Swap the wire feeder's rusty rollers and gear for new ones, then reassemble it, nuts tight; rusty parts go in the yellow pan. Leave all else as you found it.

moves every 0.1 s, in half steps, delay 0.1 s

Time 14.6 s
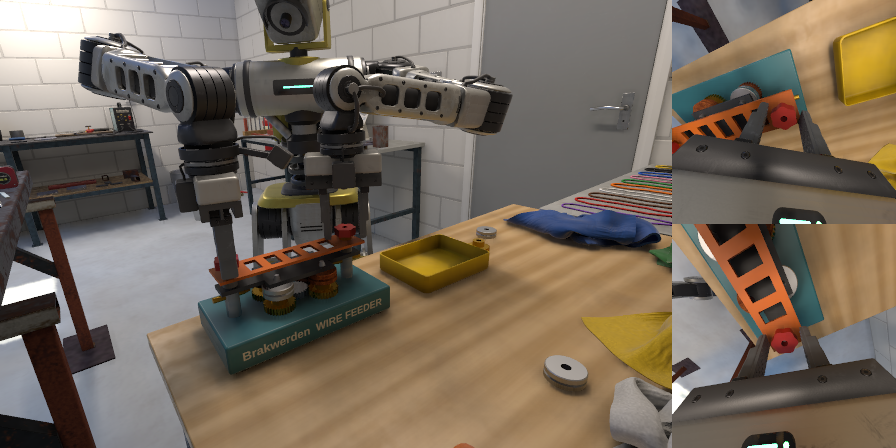C519 R461554363500600500527500404044e410486412 L501554389500600500600500492044e563508423

R500500500499616498500 L500498500500616500500
R500502500499616498500e503488501 L500500500500616500500
R500500500500616500500 L500502500500616500500
R502498499500616500500 L500500500502616499500
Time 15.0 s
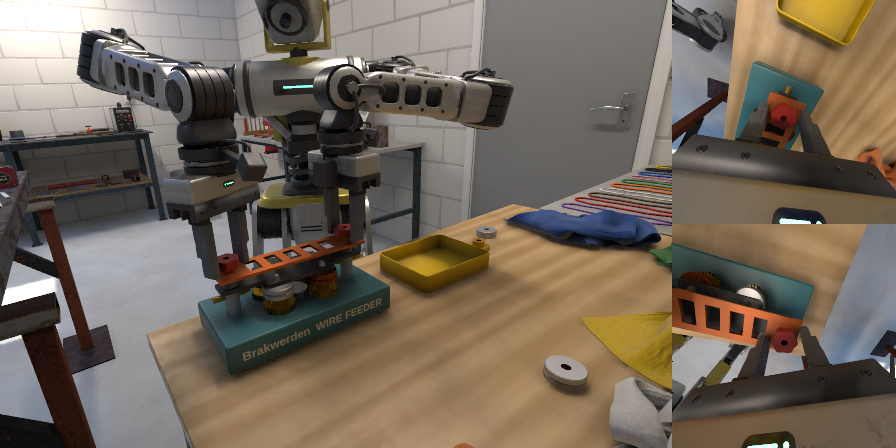C519 R461554363500600500443500418044e410484413 L501553389500600500558500418044e564506423

R500500500500616500500 L500500500500616500500e499490498
R498500501500616500500 L500500500500616500500
R500500500500616500500 L502500499500616500500
R500500500500616500500 L500500500500616500500
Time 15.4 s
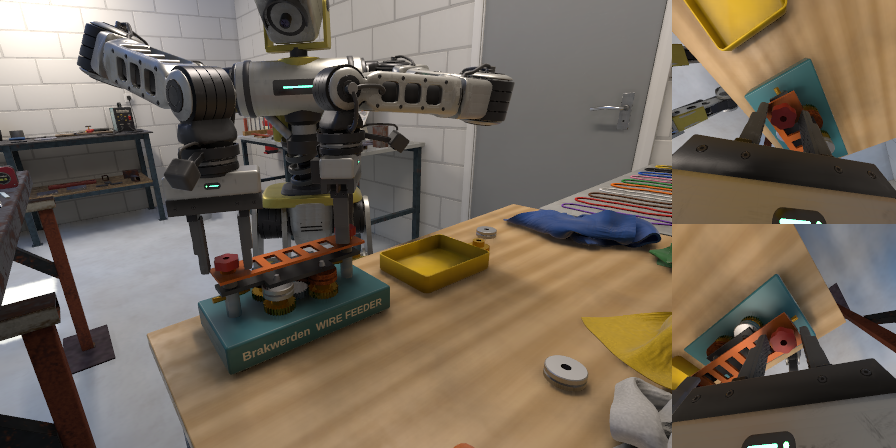C519 R461553363500600500400500490044e411481413 L501553389500600500475500403044e564504423

R500500500500616500500e508484503 L500500500500616500500e502488499
R500500500500616500500 L500500500500616500500
R500500500500616500500 L500500500500616500500
R500500500500616500500 L500500500500616500500
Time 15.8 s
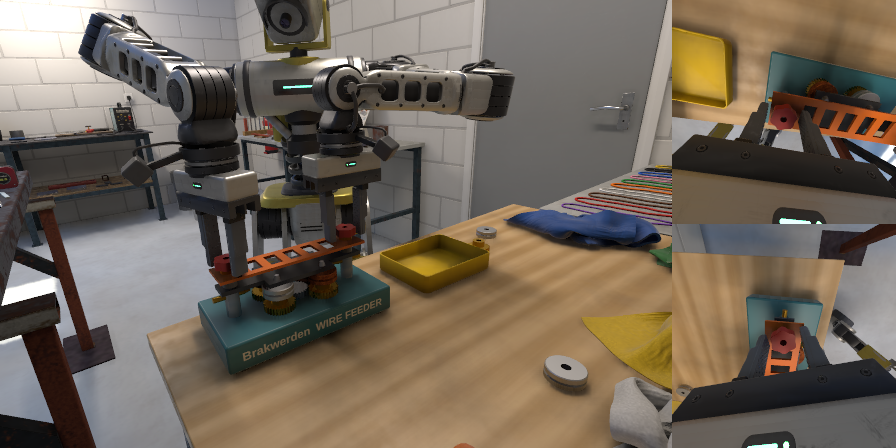C519 R461553363499600500429500570044e413478413 L501553389500600500410500457044e564503423

R500498500500616500500 L500500500500616500500
R500498500499604498500 L500500500500604500500
R500500500499580498500 L500500500500580500500e503494501
R500502500500550500500 L500500500500550500500
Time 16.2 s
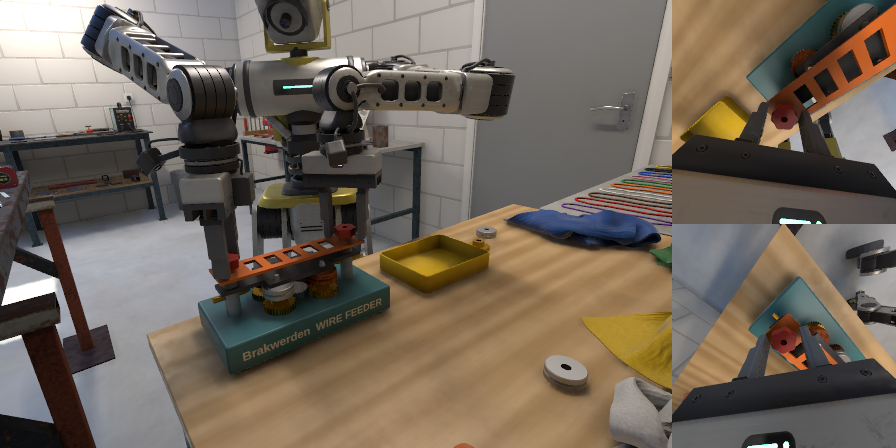C519 R461553363500600500512500599044e415475414 L501554389501600500411501545044e564502423

R500500500500522500500 L500500500500522500500
R500500500
hold
hold
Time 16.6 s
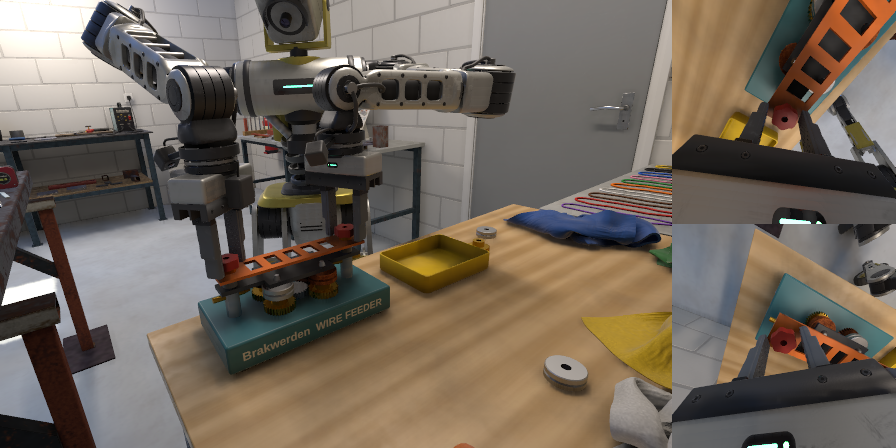C519 R461553363500600500527500596044e415475414 L501554389500600500419501559044e564502423

R500500500500498500460 L500500500500500500460
R500500500500500500460 L500500500500500500460
R500500500500500500468 L500500500500500500460
hold
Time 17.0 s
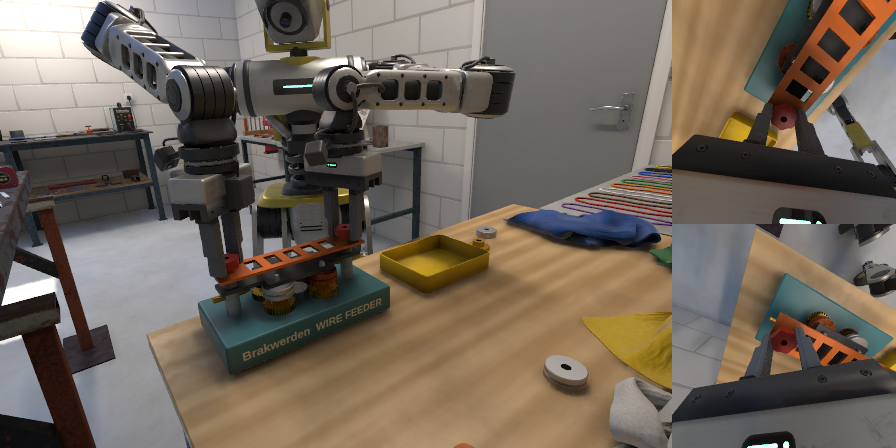C519 R461553363500600500527500596032e415475414 L501554389500600500419500559032e564502423

R500500500500486500500 L502500499500486500500
R500500500501464502500 L502500499500464500500
R500500500501434502500 L500500500500434500500
R500500500500406500500 L500500500500406500500e500502500
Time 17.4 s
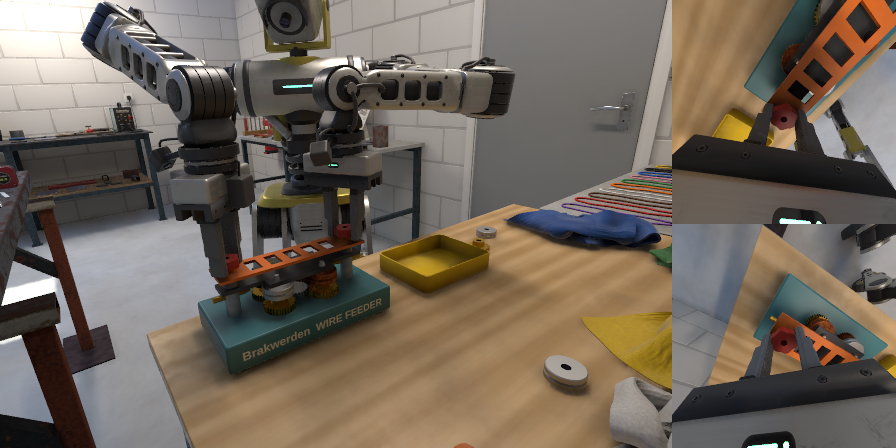C519 R461553363500600500508500600032e414476413 L501554389500600500410500543032e564502423

R500500500500390500500e496506500 L500500500500390500500
R500500500501384502500 L500500500500384500500
R500500500501384502500 L500500500500384500500
R501500502500384500500 L500500500500384500500e500500500
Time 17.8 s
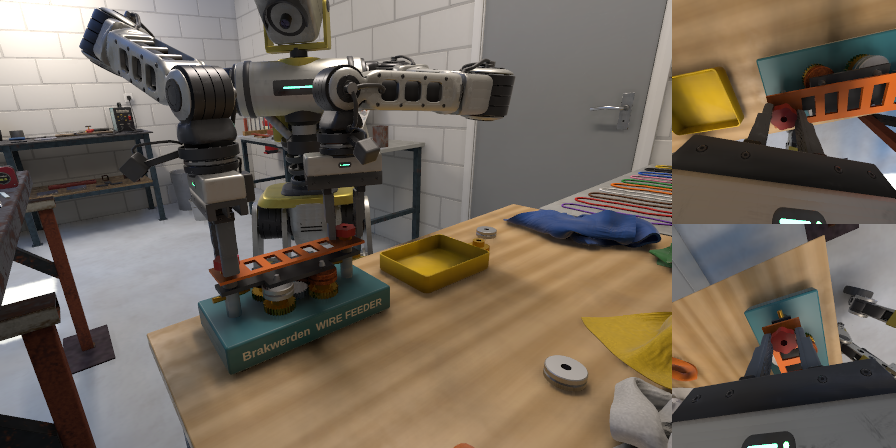C519 R461553363500600500433500574032e413478413 L501553389500600500407500463032e564504423

R501500502500384500500 L499500498500384500500
R501500502501384502500 L499500498500384500500
R501500502500384500500 L499500498500384500500
R501500502498384501500 L499500498499384498500
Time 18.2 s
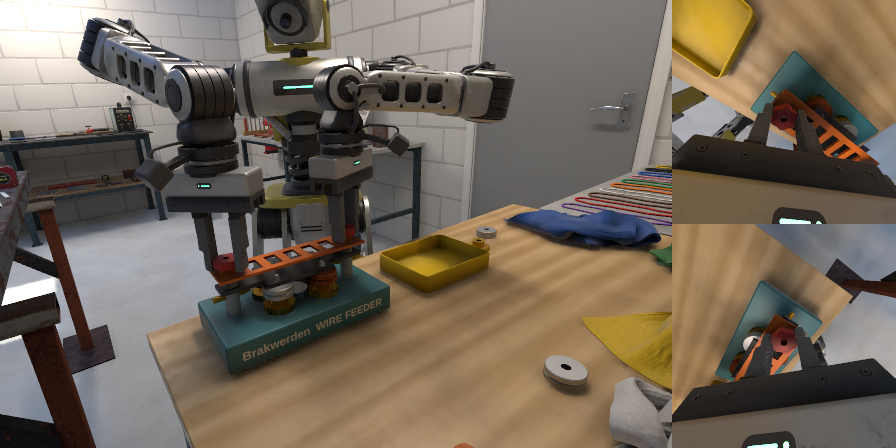C519 R461553363500600500400500507032e412481413 L501553389500600500458500409032e564504423

R501500502498382501500 L499500498499382498500
R501500502500382500500 L499500498500382500500e500500500
R501500502499384503500 L499500498500384500500
R500500500498384501500 L499500498499384498500
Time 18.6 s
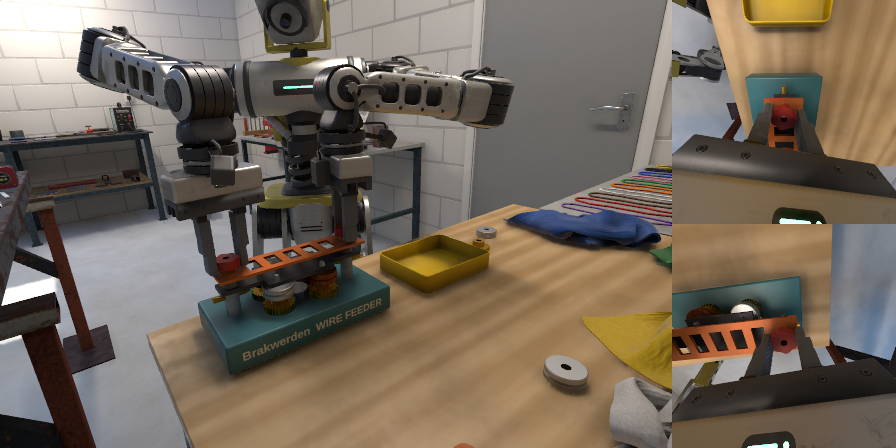C519 R461553363501600500439500421032e410484412 L501553389500600500553500415032e564506423

R500500500498384501500e496500502 L499500498499384498500
R500500500498384501500 L499500498499384498500
R500500500498382501500 L501500497499384498500
R500500500498382501500 L501498497499382498500
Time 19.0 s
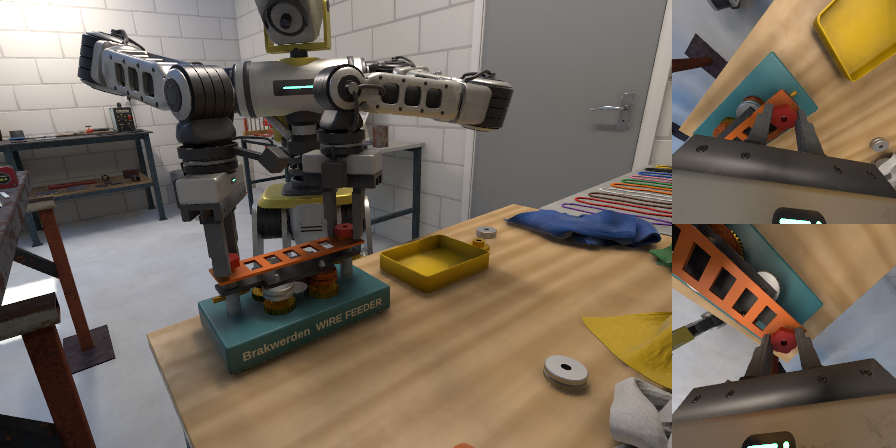C519 R461553363501600500510500401032e410485412 L501553389500600501597500475032e564507423

R500500500498384501500 L501498497499382498500e498506501
R500500500498384501500 L501498497499384498500
R500500500499384498500 L501498497499384498500
R500500500499384498500 L501498497501384497500
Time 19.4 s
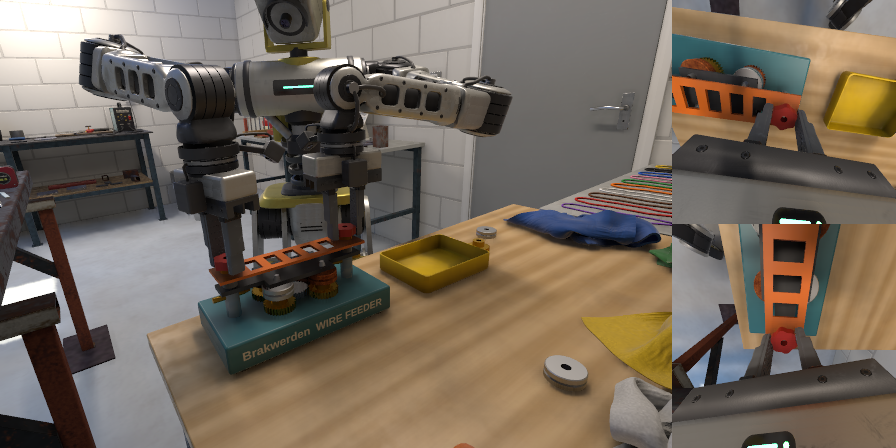C519 R461553363500600500583500444032e410487412 L501553389499600500581500558032e563510424

R500500500499396498500 L501498497501396497500e495504498
R500500500499420498500 L501500497502418499500
R501500502499450498500 L501500497502448499500
R501500502500478500500 L501500497502478499500
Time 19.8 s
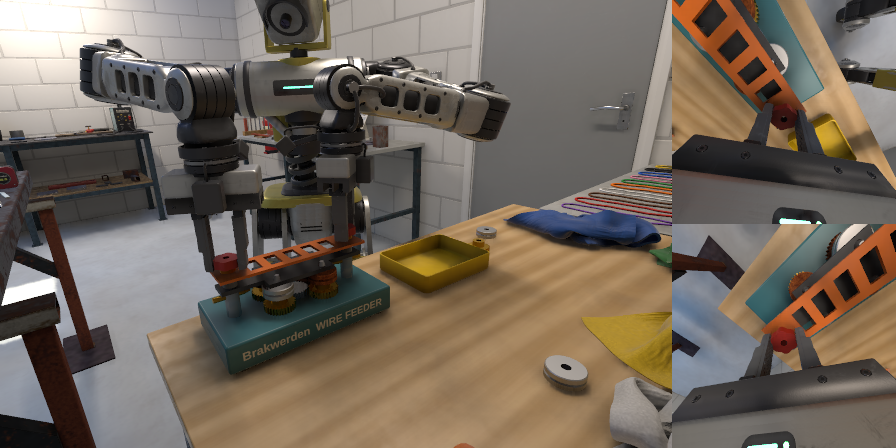C519 R461553363500600500598500520032e409489412 L501553389499600500515500599032e563512424

hold
hold
R501500502500500500512 L501500497502500499512
hold
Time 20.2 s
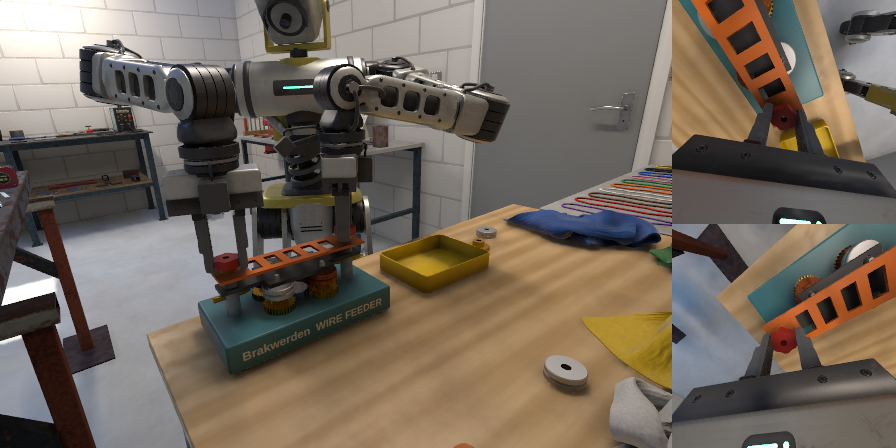C519 R461553363500600500597500526032e409489412 L501553389499600500510500600033e563512424

R500500500
hold
R499500498500504500500 L501498502500504500500
R500500500500524500500 L501500502500524500500
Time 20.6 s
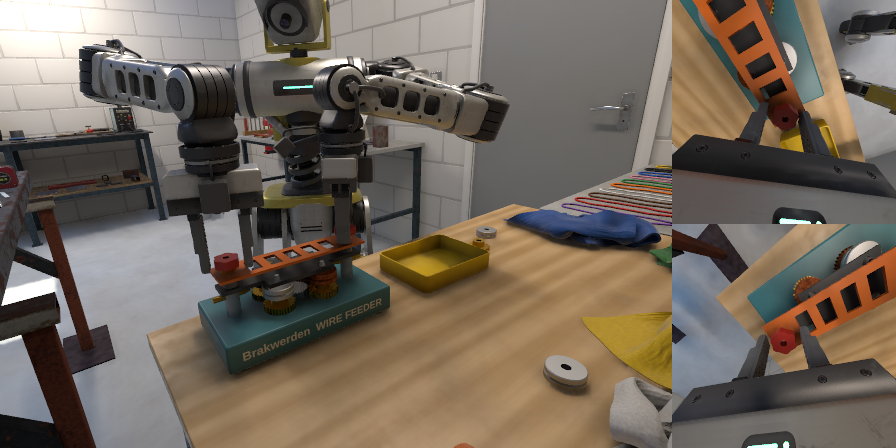C519 R461553363500600500597500526044e409489412 L501553388500600500510500599044e562512424

R500500500500550500500 L500500500500550500500
R500500500499582498500e500490500 L500500500500580500500
R500500500499604498500 L500500500500604500500
R500500500500614500500 L500500500500614500500
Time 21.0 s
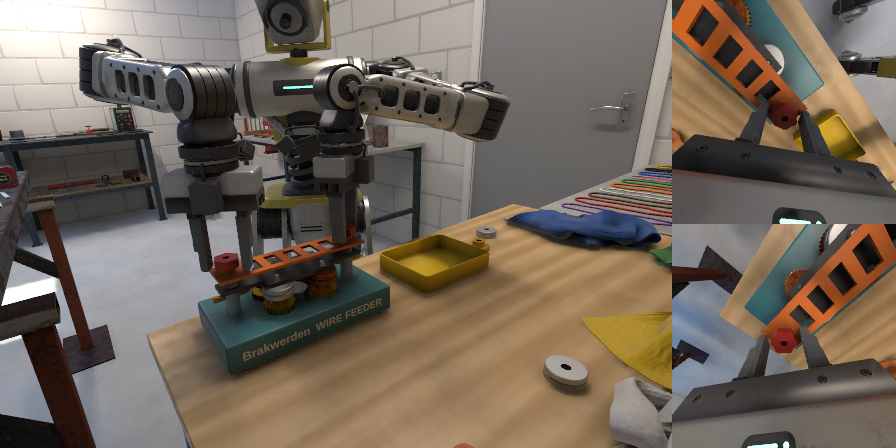C519 R461553363500600500599500490044e409488412 L501553389500600500544500590044e563511423

R500500500502616499500 L500500500500616500500e504484498
R500500500500616500500 L500500500500616500500
R500500500500616500500 L500500500500616500500
R502500499500616500500 L500500500500616500500
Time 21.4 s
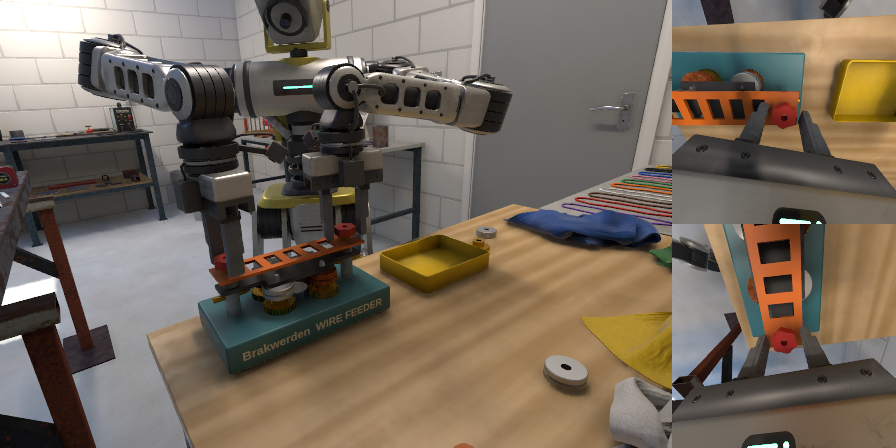C519 R461553363500600500557500418044e409486412 L501553389500600500597500525044e563508423

R500500500500616500500e504488500 L500500500500616500500
R500500500500616500500 L500500500500616500500
R500500500499616498500 L500500500500616500500
R500500500500616500500 L500500500500616500500e504488500
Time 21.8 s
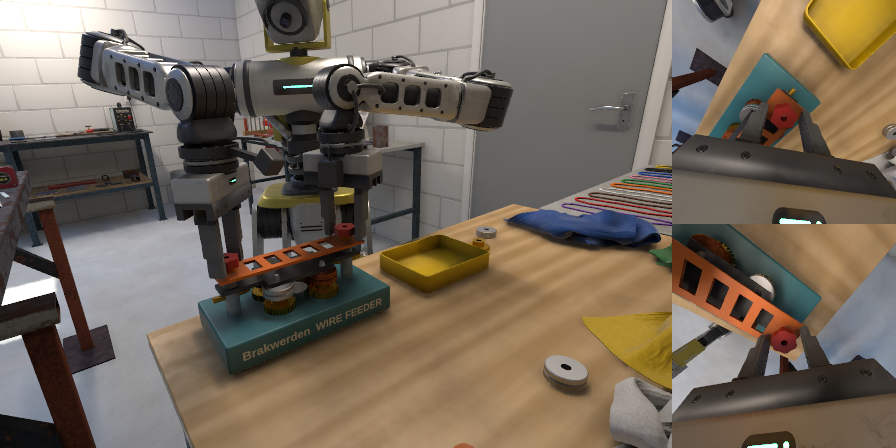C519 R461553363500600500474500404044e410484412 L501553389500600500581500442044e564507423

R500498500500616500500 L500500500500616500500
R500498500500616500500e507486501 L500500500500616500500
R500500500500616500500 L500500500500616500500
R500500500500616500500 L500500500500616500500
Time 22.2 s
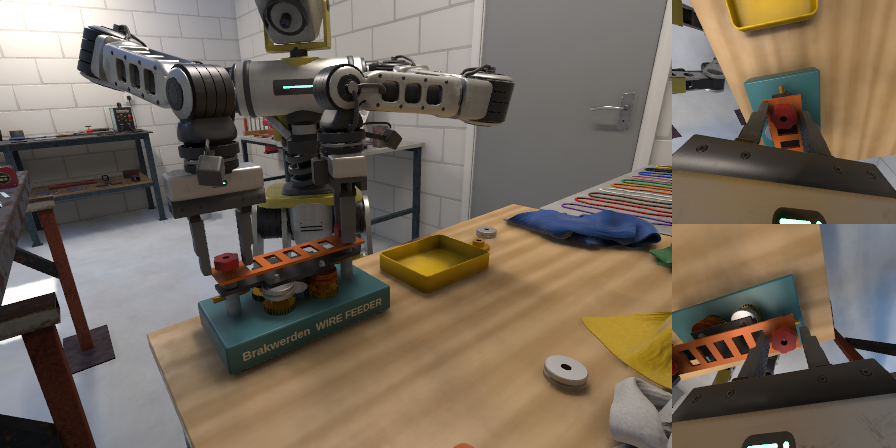C519 R461553363500600500405500468044e411482413 L501553389500600500497500400044e564505423

R500500500500616500500 L500500500500616500500
R498500501500616500500 L500500500500616500500e502488499
R500500500500616500500 L500500500500616500500
R500500500500616500500e512484501 L500498500500616500500
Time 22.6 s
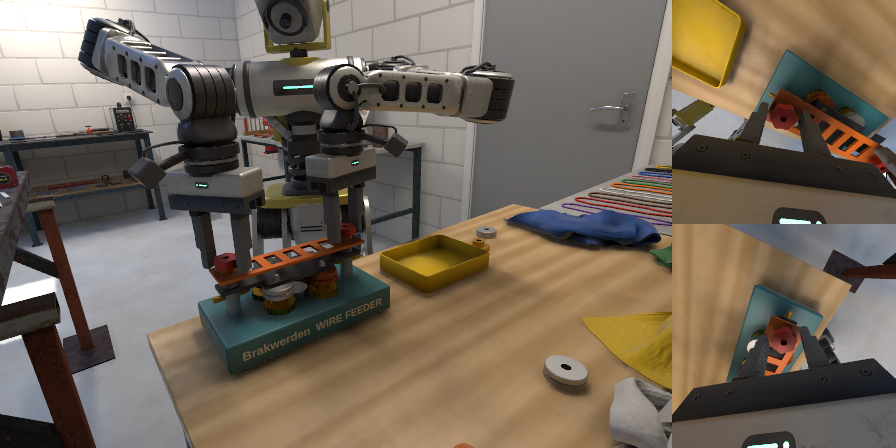C519 R461553363500600500410500543044e412480413 L501553389500600500428500430044e564503423

R500500500500616500500 L500500500500618500500
R500500500500616500500 L500500500500618500500
R500500500500612500500 L500500500500612500500
R500500500500592500500 L500500500500592500500
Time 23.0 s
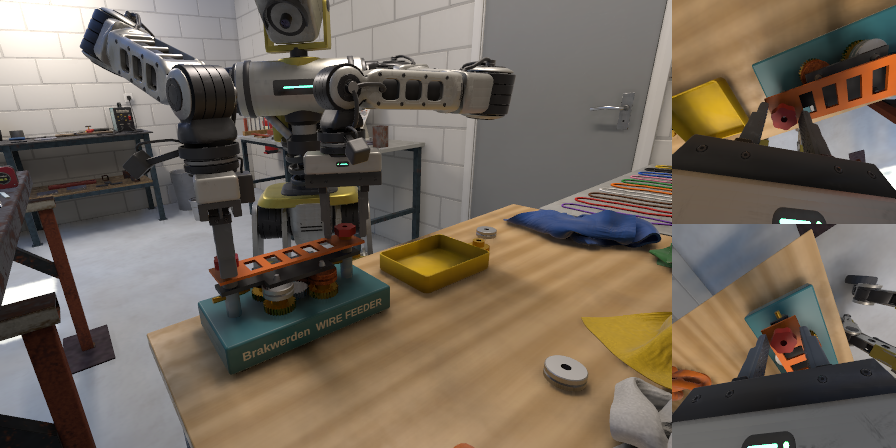C519 R461553363500600500475500597044e414477413 L501553389500600500401500511044e564502423

R500500500500566500500 L500500500500566500500
R500500500500536500500 L500500500500536500500
hold
hold
